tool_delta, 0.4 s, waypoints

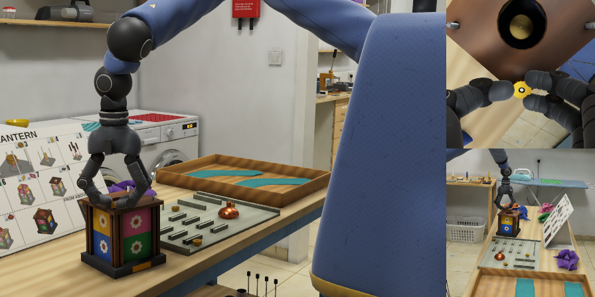R -223 348 1137, 0 100 0, 100 0 -7, 10, tips 0 -19 158, 15 14 160, -15 14 160. Camera 506, 0 19 98, 100 -2 0

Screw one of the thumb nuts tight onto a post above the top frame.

R501501500500500592490t500506497i500495497m500496497
